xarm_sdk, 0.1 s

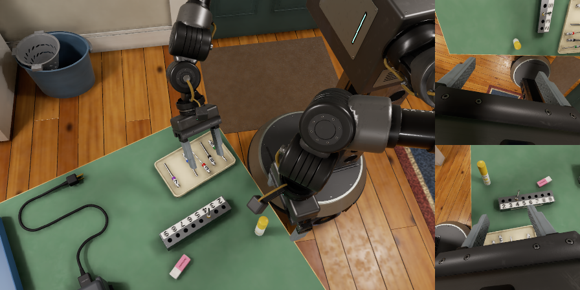R 564 220 177, -7 68 -73, 95 28 17, 70. L 463 432 295, 0 0 -100, 0 -100 0, 110. Camera 687 637 1031, -16 -45 -88, -95 30 3
right.set_servo_cartesian([564.0, 220.5, 177.3, 166.8, -41.3, 115.0])
right.set_gripper_position(541)
left.set_servo_cartesian([463.1, 432.5, 295.2, 180.0, 0.0, 0.0])
left.set_gripper_position(850)

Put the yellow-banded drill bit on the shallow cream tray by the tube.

right.set_servo_cartesian([570.0, 239.1, 162.3, 168.6, -46.7, 106.3])
right.set_gripper_position(232)
left.set_servo_cartesian([463.1, 432.3, 295.3, 180.0, 0.0, 0.0])
